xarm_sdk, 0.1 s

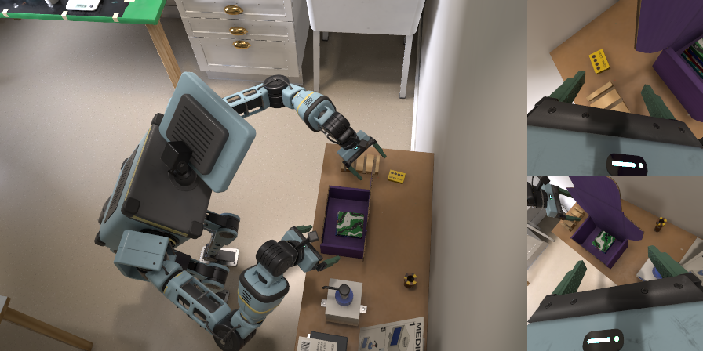R 596 -151 274, 48 52 -71, 74 -67 1, 110. L 710 230 78, 60 -22 -76, -65 -70 -31, 100. Base. Camera 703 -642 1615, -20 45 -87, 97 19 -13
right.set_servo_cartesian([595.8, -150.7, 273.8, 179.5, -44.8, 47.9])
right.set_gripper_position(850)
left.set_servo_cartesian([709.6, 229.9, 78.0, -158.1, -34.5, -55.7])
left.set_gripper_position(775)
base.move(0.0, 0.0, 0.0)

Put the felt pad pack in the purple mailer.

right.set_servo_cartesian([595.9, -150.7, 273.7, 179.6, -44.8, 47.9])
left.set_servo_cartesian([744.6, 249.4, 68.7, -173.3, -41.2, -32.7])
